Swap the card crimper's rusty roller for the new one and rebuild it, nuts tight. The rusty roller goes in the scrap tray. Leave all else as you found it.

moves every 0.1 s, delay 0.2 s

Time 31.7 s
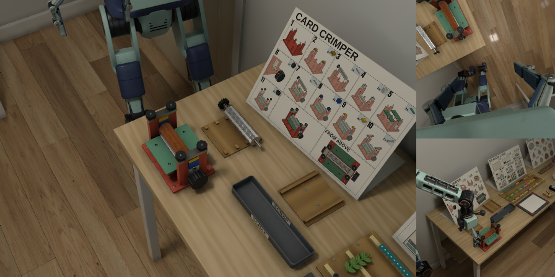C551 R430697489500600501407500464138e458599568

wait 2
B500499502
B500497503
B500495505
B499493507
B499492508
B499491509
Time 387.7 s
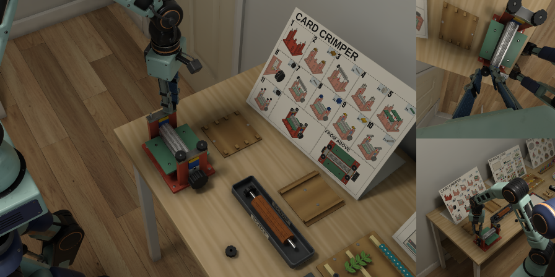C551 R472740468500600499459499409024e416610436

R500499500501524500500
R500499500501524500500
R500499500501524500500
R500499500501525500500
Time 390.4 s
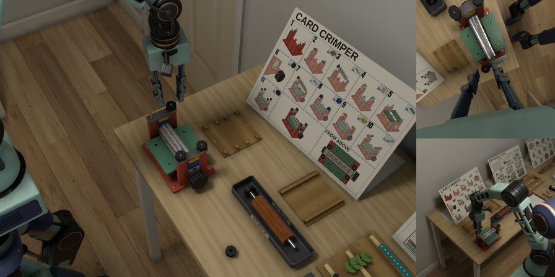C551 R472734468500600500406500466039e410609439

R517500461500481500500
R520500453500474499500
R522500449500469499500
R522500448499467500500
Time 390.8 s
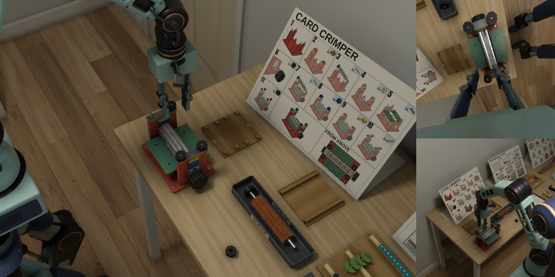C551 R477734457500600500414500449041e413608434

R523500447499466500500
R522500447499465500500
R521500448499465499500
R522500447499465499500
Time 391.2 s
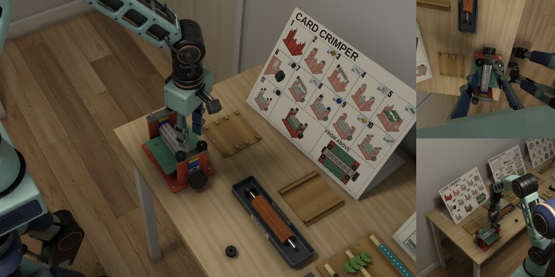C551 R487734434500600501448500414041e419608424

R522501449499467500500
R523508448499466500500
R523518447499466499500
R522529449499470499500
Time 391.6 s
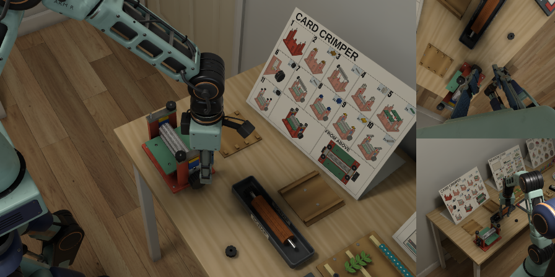C551 R496734411500600500498500400041e427610413

R520537453500474499500
R515539465500481499500
R510538475499488499500
R506530489499494499500
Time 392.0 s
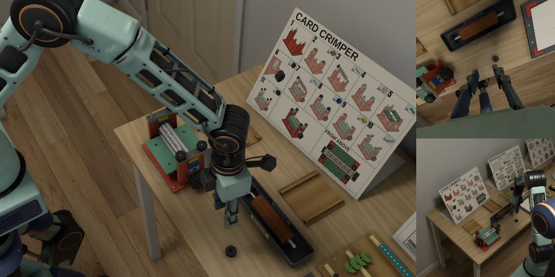C551 R505746389499600501543501410041e440618401

R502524497
R501514500
R499508500
hold
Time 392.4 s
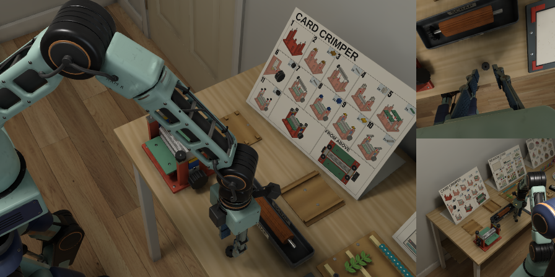C551 R508760382500600500553501415041e448627396

hold
hold
R500505501
R500510500
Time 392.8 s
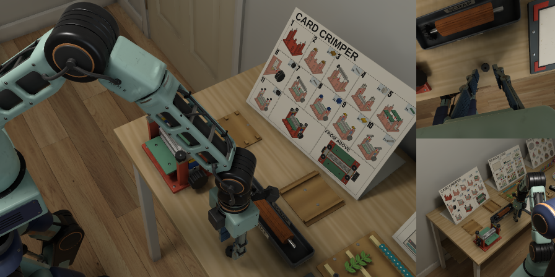C551 R508762382500600500553500415041e449627396

R501513500
R501514500
R500511500
R500507500
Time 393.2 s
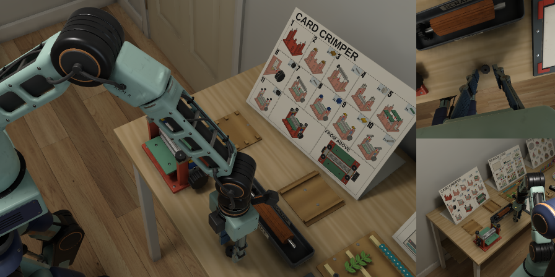C551 R508766382500600500553500415041e451630395

R500503500
hold
R500500500500500500460
hold
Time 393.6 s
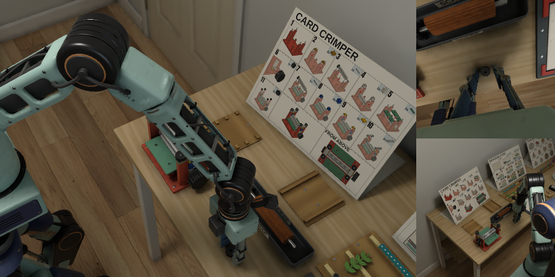C551 R508769382500600500553500415041e452632395

hold
hold
hold
hold
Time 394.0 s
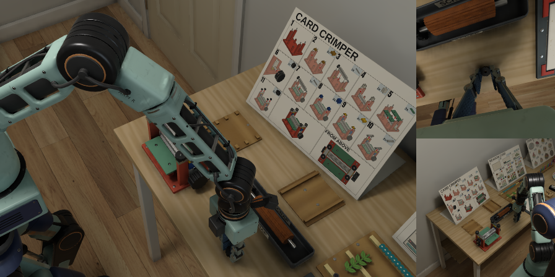C551 R508769382500600500553500415024e452632395

hold
hold
R500493500
R500484500
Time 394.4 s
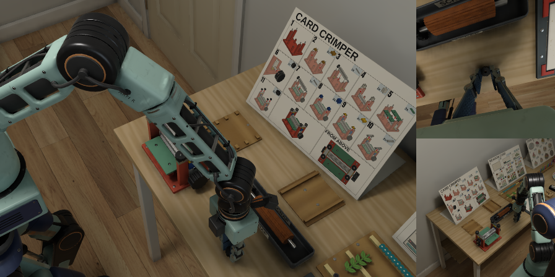C551 R508769382500600500553500415023e452632395

R499473500
R498465501500499501500
R496459506500494501500
R492459513500488500500
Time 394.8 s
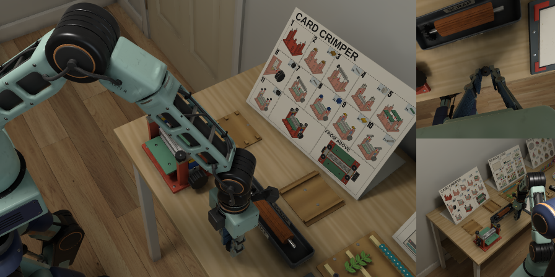C551 R508760382500600500553500415023e449628396

R484460524500477500500
R477462535500466501500
R472470542499460501500
R470480546499455501500
